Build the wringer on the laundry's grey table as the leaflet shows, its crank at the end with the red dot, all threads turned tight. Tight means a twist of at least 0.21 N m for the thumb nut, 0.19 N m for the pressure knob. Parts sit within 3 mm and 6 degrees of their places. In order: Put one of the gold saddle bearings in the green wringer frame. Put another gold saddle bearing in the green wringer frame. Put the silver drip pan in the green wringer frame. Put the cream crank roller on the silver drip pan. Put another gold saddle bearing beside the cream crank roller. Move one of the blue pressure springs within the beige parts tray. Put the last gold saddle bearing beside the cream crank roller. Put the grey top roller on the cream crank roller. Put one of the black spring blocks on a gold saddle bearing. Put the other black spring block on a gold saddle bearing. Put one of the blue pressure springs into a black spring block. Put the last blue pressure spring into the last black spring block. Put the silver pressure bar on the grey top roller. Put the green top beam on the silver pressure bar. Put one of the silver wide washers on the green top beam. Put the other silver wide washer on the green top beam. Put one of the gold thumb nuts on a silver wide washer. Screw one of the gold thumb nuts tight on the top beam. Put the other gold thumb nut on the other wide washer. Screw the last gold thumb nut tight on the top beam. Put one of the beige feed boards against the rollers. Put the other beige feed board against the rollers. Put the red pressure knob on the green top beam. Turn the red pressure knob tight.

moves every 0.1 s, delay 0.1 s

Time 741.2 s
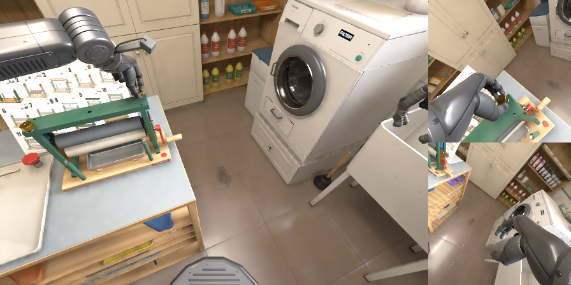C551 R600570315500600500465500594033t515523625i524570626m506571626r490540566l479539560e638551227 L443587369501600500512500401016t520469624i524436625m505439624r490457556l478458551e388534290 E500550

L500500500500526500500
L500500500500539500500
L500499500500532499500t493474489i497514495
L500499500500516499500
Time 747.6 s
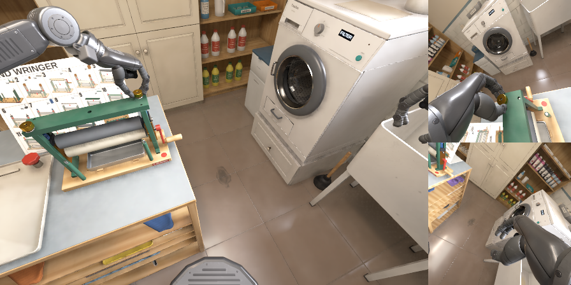C551 R600570315500600500465500594033t515523625i524570626m506571626r490540566l479539560e638551227 L443587369501600500424500435018t514470624i524436625m507437625r491459558l479459553e384543288 E500550

L500499499500521500500
L500499499500518499500
Lt502472489i498514495r500499499l500499499
hold
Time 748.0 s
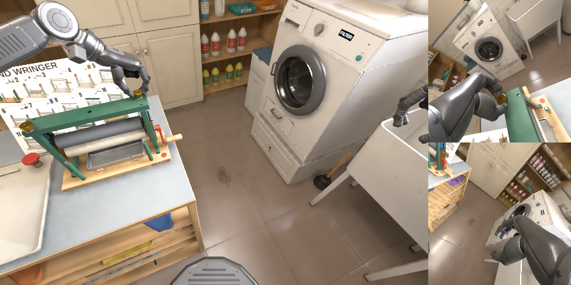C551 R600570315500600500465500594033t515523625i524570626m506571626r490540566l479539560e638551227 L443587369501600500413501451018t518470624i524435625m505439625r490458557l478458552e386545290 E500550

hold
L501499498500512501500
L501499498500522500500t499472489m500511495r500499500
L501499498500519500500
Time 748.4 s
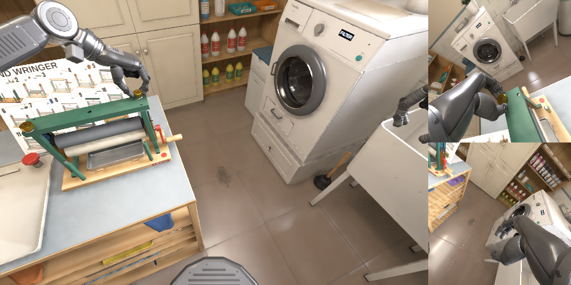C551 R600570315500600500465500594033t515523625i524570626m506571626r490540566l479539560e638551227 L443587369501600500411501455017t518469624i523435625m505438625r490458556l478458551e387545291 E500550

hold
Lt495473489i499516495m501509496
hold
Lt494473489
